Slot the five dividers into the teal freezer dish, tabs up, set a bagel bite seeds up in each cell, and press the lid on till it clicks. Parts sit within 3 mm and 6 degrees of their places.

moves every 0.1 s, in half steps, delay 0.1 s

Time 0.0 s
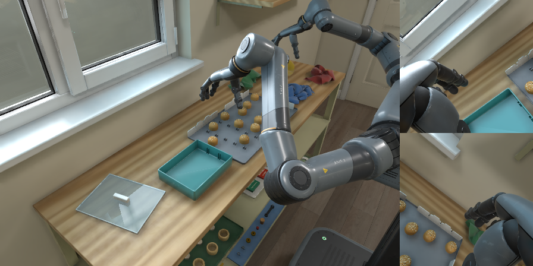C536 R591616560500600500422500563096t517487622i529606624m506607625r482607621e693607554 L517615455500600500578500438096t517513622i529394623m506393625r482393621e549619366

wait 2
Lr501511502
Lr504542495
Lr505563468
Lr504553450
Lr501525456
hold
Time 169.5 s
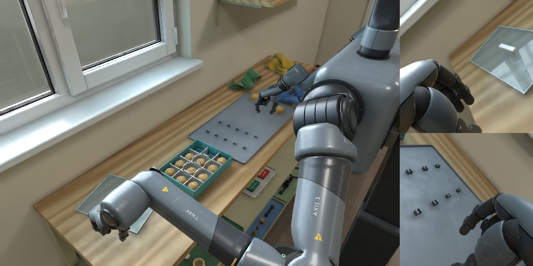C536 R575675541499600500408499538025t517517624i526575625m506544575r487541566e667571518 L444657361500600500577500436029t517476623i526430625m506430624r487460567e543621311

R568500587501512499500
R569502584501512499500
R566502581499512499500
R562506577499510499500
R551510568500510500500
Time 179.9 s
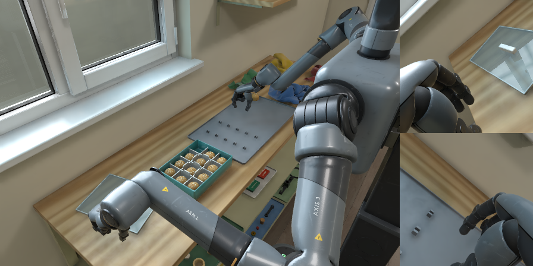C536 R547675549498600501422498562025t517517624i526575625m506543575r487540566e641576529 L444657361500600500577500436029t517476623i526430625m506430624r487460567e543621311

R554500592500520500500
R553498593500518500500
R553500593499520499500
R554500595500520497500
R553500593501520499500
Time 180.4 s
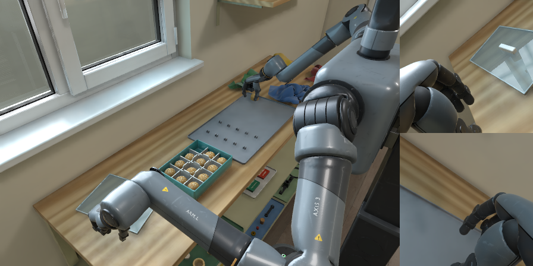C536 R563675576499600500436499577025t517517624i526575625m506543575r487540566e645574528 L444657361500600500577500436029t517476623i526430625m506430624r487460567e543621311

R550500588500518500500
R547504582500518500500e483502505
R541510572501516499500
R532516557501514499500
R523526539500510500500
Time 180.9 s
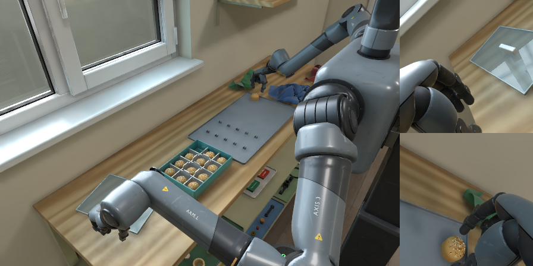C536 R575677598500600500449500586025t517517624i526575625m506543575r487540566e641575529 L444657361500600500577500436029t517476623i526430625m506430624r487460567e544621311

R515528522500508500500
R507518510
hold
hold
hold
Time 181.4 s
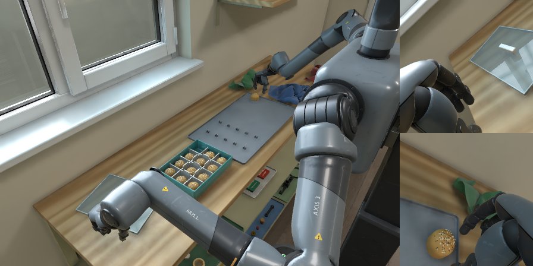C536 R578681602500600500453500588025t517517624i526575625m506543575r487540566e639579530 L444657362500600500577500436029t517476623i526430625m506430624r487460567e543621311

R484508504t499497500i500502500
R473520509t499496500i500504500
R474532508t500497500
R483538505t500498500
R491536503
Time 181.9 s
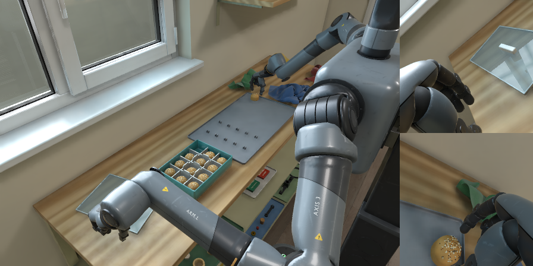C536 R574685604500600500453500588030t516514624i526578625m506543575r487540566e635582530 L444657361500600500577500436029t517476623i526430625m506430624r487460567e543621311

R499530501
R501518499
hold
hold
hold
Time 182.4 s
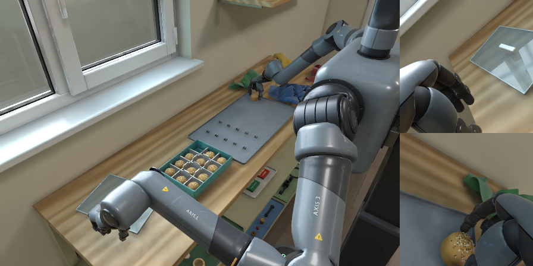C536 R572691604500600500453500588031t517514624i526579625m506543575r487540566e632588530 L444657361500600500577500436029t517476623i526430625m506430624r487460567e543621311

R500500503t500506500i499495500
hold
Ri499495500
R500500500t500505500i499495500
Rt500499500i500499500
R500498500t501503499i500496499
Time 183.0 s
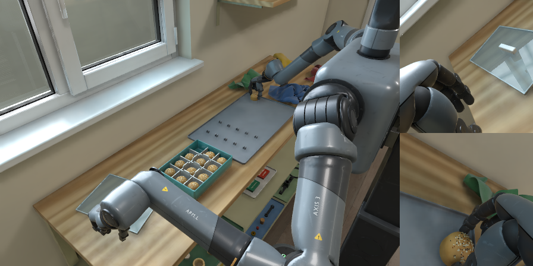C536 R572691604500600500453500588023t516519624i526574625m506543575r487540566e632588530 L444657361500600500577500436029t517476623i526430625m506430624r487460567e543621311

R500480500t501508498i499492498m500500497r500500498
R500458500t501511498i499490498r500500497
R496432493500496500500m500500497
R488418481500490500500t501510498i499490498m500500497r500500497e518428499 Le500500500
R471426455500484500500m500500497r500500497e520436498
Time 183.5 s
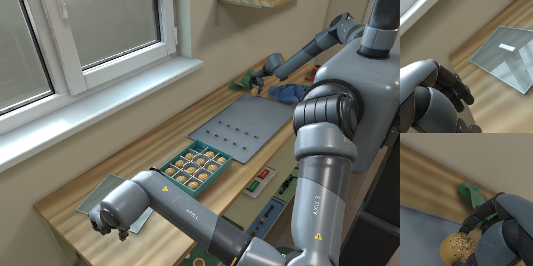C536 R572681603500600501451499587021t516520623i526572625m506544572r487540564e635582530 L444657362500600500577500436029t517476623i526430625m506430624r487460567e543621311

R455446430500480500500m500500497e524452494
R444472415500478500500t502510499m500500497r500500497
R439488409500478500500
R439498406500478500500m500500497r500501497
R437500405499478501500
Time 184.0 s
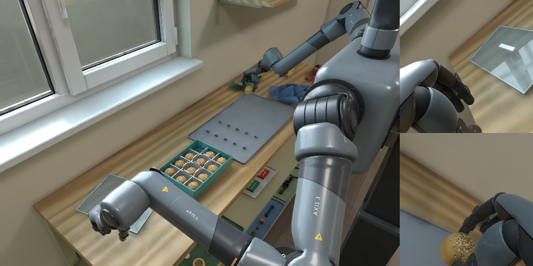C536 R557671581500600502434498575020t516521623i526572625m506544567r487540559e640572529 L444657361500600500577500436029t517476623i526430625m506430624r487460567e543621311

R437502405499476501500
R437502408500476500500m500501498r500501499e482500504
R437500408500478500500e474502505
R437500408499478501500e474506505
R439500406499478501500e469510505
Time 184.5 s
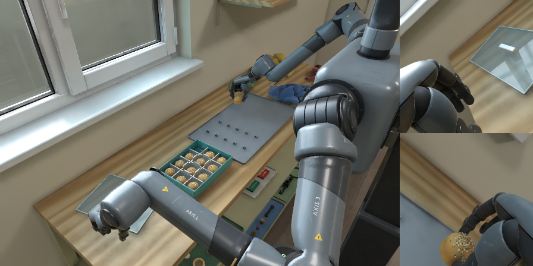C536 R542671558499600502421498562021t516521623i526572625m506545564r487542557e636573530 L444657361500600500577500436029t517476623i526430625m506430624r487460567e543621311

R440500408500478503500e466510505
R440500408501478501500
R439500406500478500500
R437500408499476501500
R437498408500476503500e448514500
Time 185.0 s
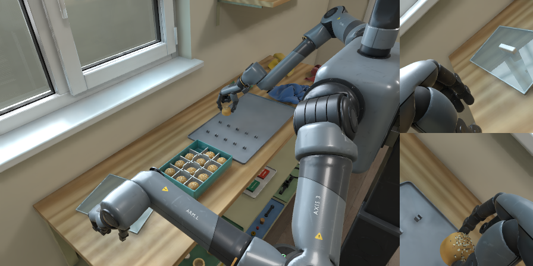C536 R524671531498600501409497542021t516521623i526572625m506545564r487542557e624577531 L444657361500600500577500436029t517476623i526430625m506430624r487460567e544621311

R439500406500478503500e439510497
R439500406500478500500
R439498409500478500500
R439498409500478503500
R441500412500478503500e434514483
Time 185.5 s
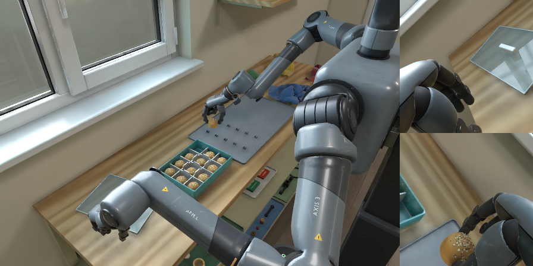C536 R509671508497600501403497524021t516521623i526572625m506545564r487542557e610579530 L444657361500600500577500436029t517476623i526430625m506430624r487460567e543621311

R446504417499480501500e433512478
R452508427500482500500e440512477
R459514440500486503500e452518479
R474524458500488503500e468522484
R486526477499492501500e485522490
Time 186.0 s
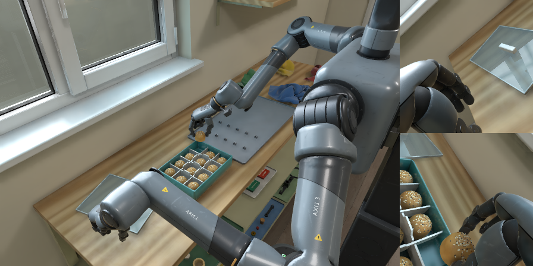C536 R496675488495600500400495507021t516521623i526572625m506545564r487542557e592584523 L444657361500600500577500436029t517476623i526430625m506430624r487460567e543621311

R495516491500496500500e494520494
Re497510497
R500500500
hold
R500504500t502508499i499491499r500501499
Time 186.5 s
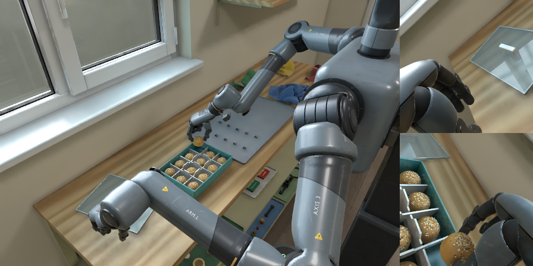C536 R495677486495600500400495505021t516521623i526572625m506545564r487542557e591586522 L444657361500600500577500436029t517476623i526430625m506430624r487460567e544621311

R500518500t502506499i500493499
R500532500t502505499i500495499r500501500
R500534500t501504499m500500501r500500501
R500526500t501503499i500497499m500500502r500499502
R500514500t501503500m500500503r500499503
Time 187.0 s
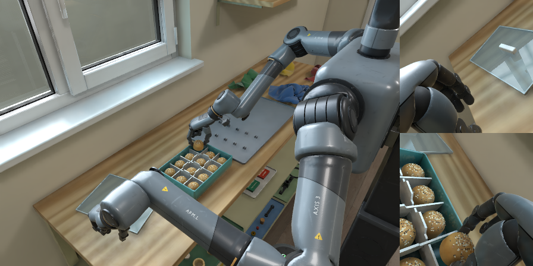C536 R495683487495600500400495505022t517520623i526572625m506545565r486543557e591592521 L444657362500600500577500436029t517476623i526430625m506430624r487460567e544621311

Rt500503500m500499503r500499503
Rt500503500i500497500m500499503r500499503
Rt500503500
Rt500502500i500498500
Rt500501500i500499500m500500499r500500499
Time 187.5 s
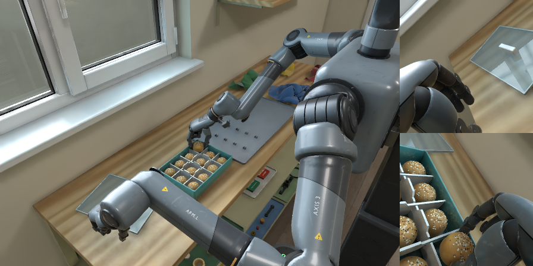C536 R495684487495600500400495505023t517519624i526573625m506544568r487541561e591593521 L444657361500600500577500436029t517476623i526430625m506430624r487460567e544621311

R500498500t500499500i500500499
R500496500t500498500i500501500
hold
R501496501
R501494501
R500486500
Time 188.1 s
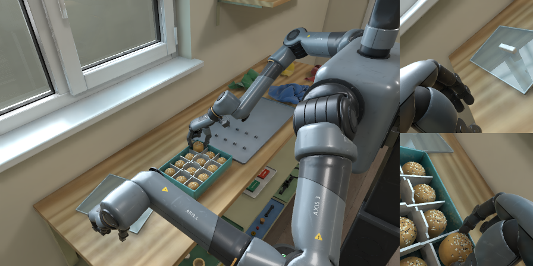C536 R495683487495600500400495505024t518518624i526575625m506544567r487541560e591592521 L444657361500600500577500436029t517476623i526430625m506430624r487460567e544621311

R501476501
R503470511500500497500m500500503r500500502e498464507
R505470523500500494500m500500505r500499504e498456507
R505482528500500494500i500501500m500500506r500499505e498462504
R506492530499500493500r500500504
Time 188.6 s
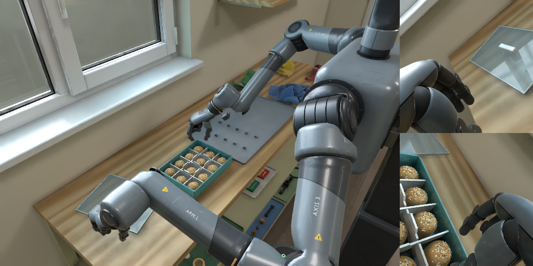C536 R495677490497600500400497505025t517518624i526574625m506543571r487540563e591586523 L444657361500600500577500436029t517476623i526430625m506430624r487460567e543621311

R505500520m500500503r500500503
hold
hold
hold
R499500479t500506500i500494500
R500500456500500503500t500511500i499489500
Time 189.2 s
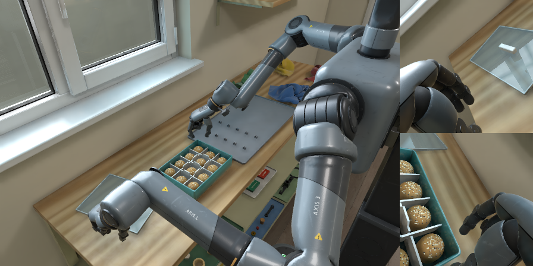C536 R496677493500600500400500505025t517518624i526575625m506543575r487540566e591582523 L444657361500600500577500436029t517476623i526430625m506430624r487460567e543621311

R502500441t500512500i499488500
R502500438501502504500t500502500i500497500
R503502436t500502499i500497499m500500499r500500499
R500504436500500503500t499500500i500497500m500501500r500500501
R502514441500500503500t500503500i500496500e479522484
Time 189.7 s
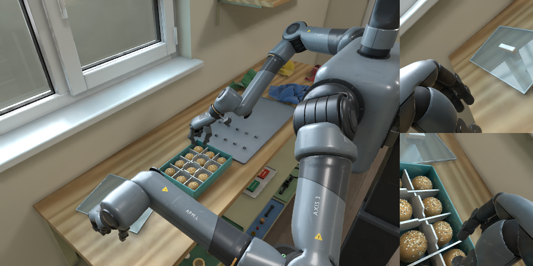C536 R496677477498600500400498506010t517527623i525564625m506543574r487540566e588588520 L444657361500600500577500436029t517476623i526430625m506430624r487460567e543621311

R501526446500500503500t500503500i500497500m500500501r500500501
R502534465500498503500t500501500
R500538483t500502499i500497499m500500499r500500498
R502532496t500501500i500499500m500500499r500500499
R501522499t500502500i500498500
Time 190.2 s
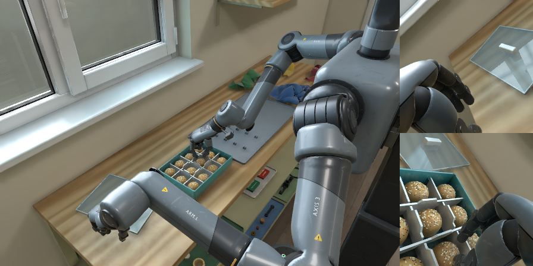C536 R496685467496600500400496505005t517530623i525560624m506544575r487540566e585596516 L444657361500600500577500436029t517476623i526430625m506430624r487460567e543621311

R500510500i500499500m500500499r500500499
R500502497m500500498r500500498
R500502494t500502500m500500497
R500502494
R502502496i500499500r500501499
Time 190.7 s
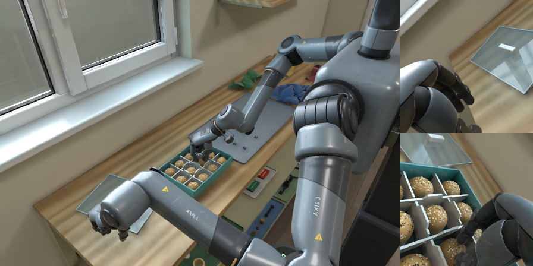C536 R497686466496600500400495505003t516532623i525559624m506544572r487540564e585598516 L444657361500600500577500436029t517476623i526430625m506430624r487460567e543621311

R500500497
R500490497
R500476500i500500499
R501464513500502497500t500499500i500503500m500500504r500499503
R504460524500502494500e498450513
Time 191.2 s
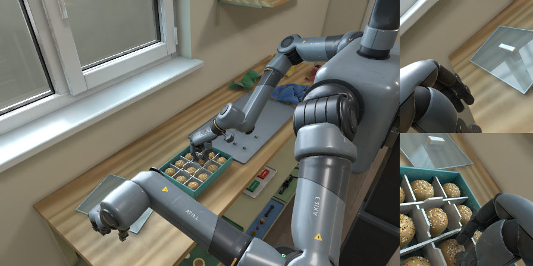C536 R497683466496600500400496505001t517533623i525558624m506544571r487541563e585594517 L444657361500600500577500436029t517476623i526430625m506430624r487460567e543621311

R505470523500500494500i500502501e498456510
R503486511r500500501e503480506
hold
hold
hold
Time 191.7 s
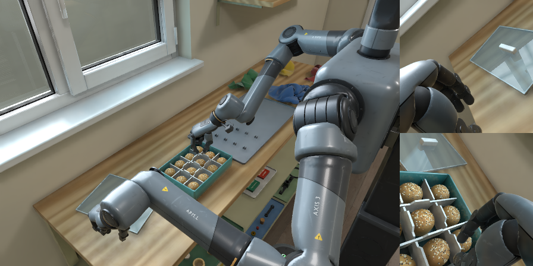C536 R497678470499600500400499506004t516532623i525561625m506544575r487540566e586589519 L444657361500600500577500436029t517476623i526430625m506430624r487460567e543621311

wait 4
R503492509499500499500
R505488517
R504490516
hold
hold
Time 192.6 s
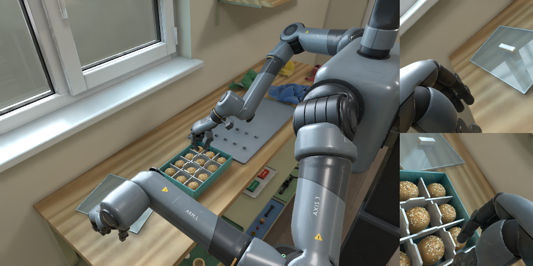C536 R498677472499600500400499506004t516532623i525561625m506544575r487540566e587587520 L444657361500600500577500436029t517476623i526430625m506430624r487460567e543621311

hold
R515500478500494500500
R532502456500490503500
R544510442500486506500e510520502
R544518439500486506500
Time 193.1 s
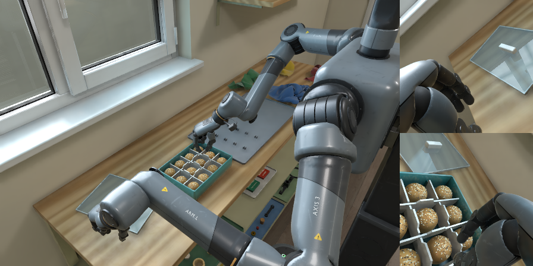C536 R501677467499600500400499502004t516532623i525561625m506544575r487540566e588588520 L444657361500600500577500436029t517476623i526430625m506430624r487460567e543621311

R532534453500486503500
R519544474500488503500
R509538489
R504528496
R501514499
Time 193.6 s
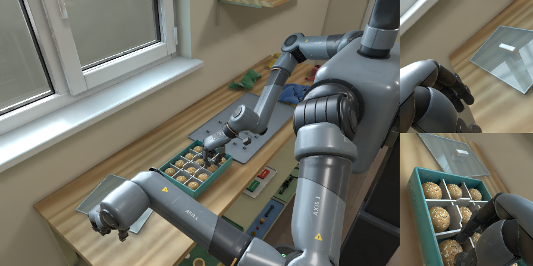C536 R508686457495600500400495491004t516532623i525561625m506544575r487540567e590598519 L444657361500600500577500436029t517476623i526430625m506430624r487460567e543621311

R500504497
hold
R500502497t501499501
R500502497
R500500497
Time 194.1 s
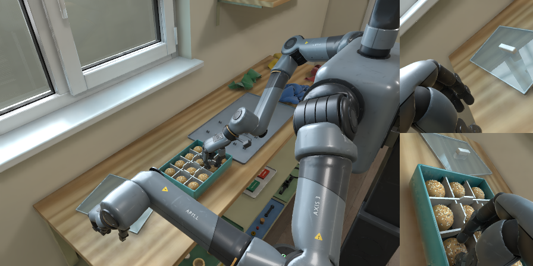C536 R508687457495600500400495491004t516532623i525561625m506544575r487540567e590599518 L444657361500600500577500436029t517476623i526430625m506430624r487460567e544621311

R501490499
R500476500
R498464513500500497500e496460510
R499460523500500494500
R501466530500500492500
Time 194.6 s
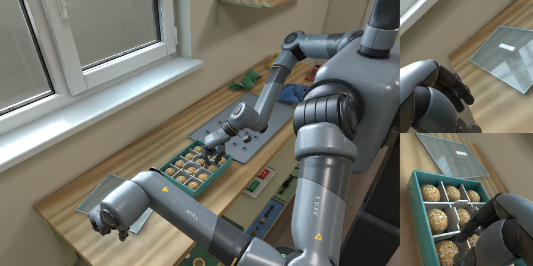C536 R508680459497600500400497491004t517531624i525561625m506544575r487540567e589592520 L444657361500600500577500436029t517476623i526430625m506430624r487460567e543621311

R502476528
R501488518500500497500
hold
hold
hold
R488498481500502500500
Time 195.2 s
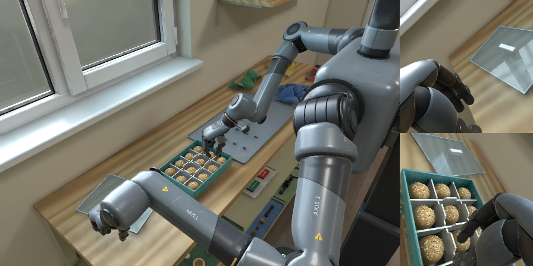C536 R509677463500600500400500491004t517531624i525561625m506544575r487540567e590587522 L444657361500600500577500436029t517476623i526430625m506430624r487460567e543621311

R474498461501504501500
R461500441500506503500e450518465
R452500429500508503500e442526453
R447500424501510504500e439528445
R450504424501510504500e444530441
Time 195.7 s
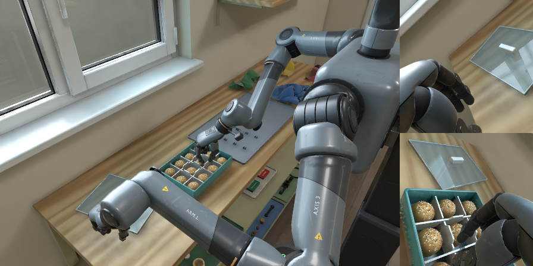C536 R500677450499600500400499496004t517531624i525561625m506544575r487540567e577592512 L444657361500600500577500436029t517476623i526430625m506430624r487460567e543621311

R457512431500508506500e453532442
R466524444498506504500
R478532465500506503500
R491536484
R499532496
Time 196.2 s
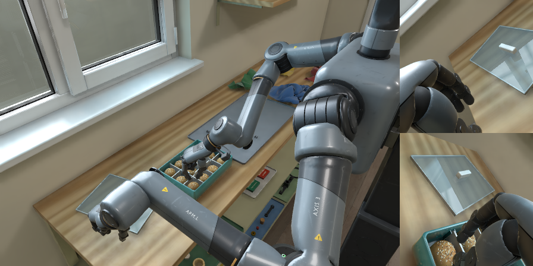C536 R490682435496600500400496503004t517531624i525561625m506544575r487540567e569599500 L444657361500600500577500436029t517476623i526430625m506430624r487460567e543621311

R500522500
R500512500
R500504497t500501500
R502504496
hold
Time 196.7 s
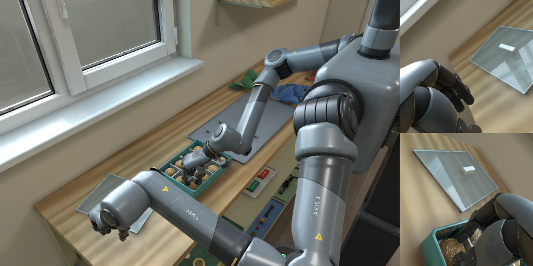C536 R490686435496600500400496503004t517532624i525561625m506544575r487540567e569603498 L444657361500600500577500436029t517476623i526430625m506430624r487460567e543621311

R501502499t500500499
R501500499
R501490499
R500476500e496480507
R501464513500500497500e497468514
R504458524500500494500t500500501e501460521
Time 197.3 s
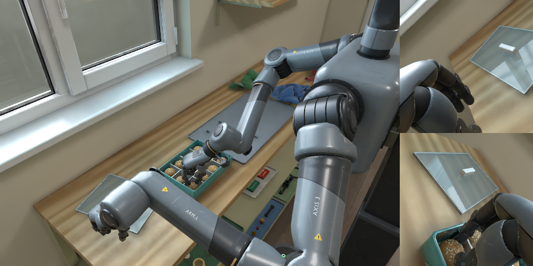C536 R490683434496600500400496503004t516532623i525561625m506544575r487540567e569600500 L444657361500600500577500436029t517476623i526430625m506430624r487460567e543621311

R505466528499500493500
R505476528
R502488517500500497500
R500496506
R500500500
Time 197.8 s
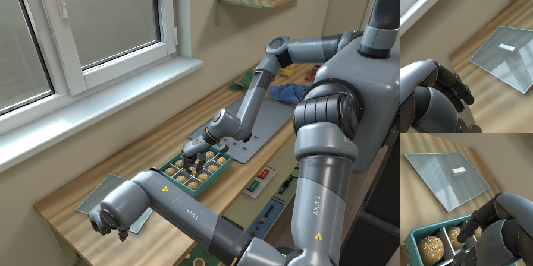C536 R491677440500600500400500503004t516532624i525561625m506544575r487540567e570594504 L444657362500600500577500436029t517476623i526430625m506430624r487460567e544621311

hold
hold
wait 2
R501502501
hold
hold
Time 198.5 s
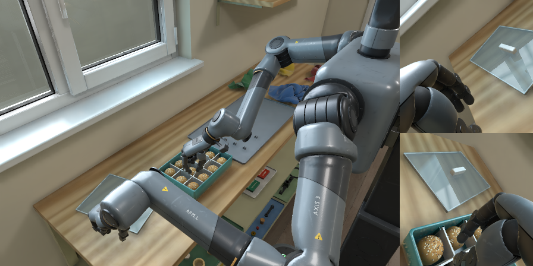C536 R491677440500600500400500503004t516532624i525561625m506544575r487540567e570594504 L444657361500600500577500436029t517476623i526430625m506430624r487460567e544621311

hold
R482500504500504503500
R462504506501508504500
R450514509501512507500
R452524507500512508500
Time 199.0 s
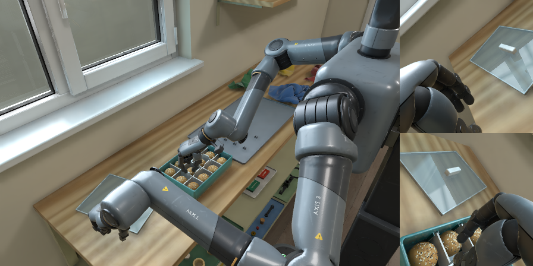C536 R485678442497600501400497509004t516532624i525561625m506544575r487540567e569597501 L444657361500600500577500436029t517476623i526430625m506430624r487460567e544621311

R467532506500510506500e492528474
R484536504500506506500e495524480
R496530501501504504500
R500520500
R500510503
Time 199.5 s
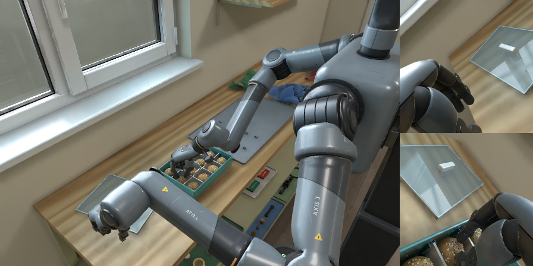C536 R480686442494600501401494514004t516532624i525561625m506544575r487540567e568602496 L444657361500600500577500436029t517476623i526430625m506430624r487460567e543621311

hold
R498502504
R498502504
Rt501500500
R500498503
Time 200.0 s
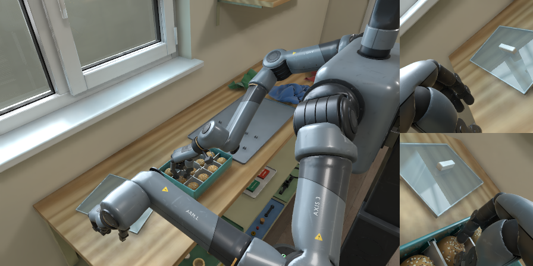C536 R479686443494600501401494514004t517532624i525561625m506544575r487540567e568603496 L444657361500600500577500436029t517476623i526430625m506430624r487460567e543621311

R500488503t501499499
R500476503499500499500
R503464511499500496500
R505460520499500493500t499500500
R508466526499500490500
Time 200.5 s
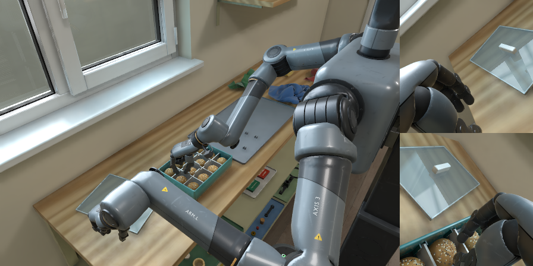C536 R480680445496600500401496514004t517531623i525561625m506544575r487540567e568598499 L444657361500600500577500436029t517476623i526430625m506430624r487460567e543621311

R508476526
R504488516499500496500
R501496504500500497500
hold
hold
